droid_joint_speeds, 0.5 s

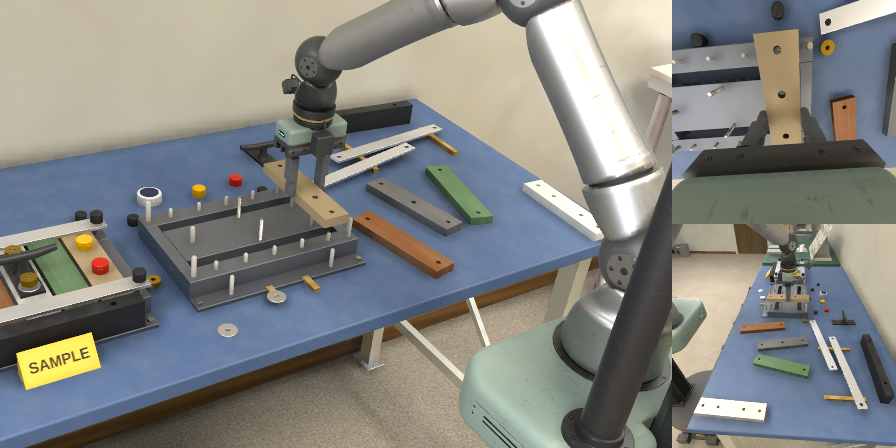R joints -10 36 14 93 -10 52 28, 563 192 877, 1 0 -100, 0 -100 0, 46. Torso joints 452. Base. Camera -492 926 1592, 68 -52 -52, -55 -83 11

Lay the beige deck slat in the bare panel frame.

[0.01, 0.05, 0.00, 0.02, 0.00, -0.07, -0.01, 0.70, 0.000, 0.000, 0.000, 0.000]
